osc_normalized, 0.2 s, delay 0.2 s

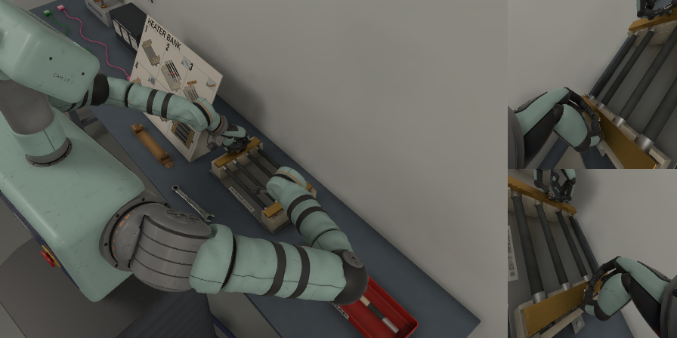R 454 -142 62, -1 0 -100, 93 36 -1, 3, tips 15 28 91, 16 49 92, 6 37 53. L 488 90 59, 0 1 -100, -93 37 1, 2, tips 15 -28 89, 15 -49 92, 5 -37 53. Base. Camera -109 -540 1011, 46 44 -77, 67 -74 -1

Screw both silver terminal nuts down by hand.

[0.000, 0.003, -0.002, 0.004, -0.002, -0.251, 1.00, 0.000, 0.000, 0.000, 0.000, 0.000, 0.000, 0.000, 0.000, 0.000, 0.000, -0.001, -0.007, 0.002, -0.004, -0.226, 1.00, 0.004, -0.011, -0.009, 0.000, 0.013, -0.012, 0.000, 0.000, 0.000, 0.000, 0.000, 0.000]
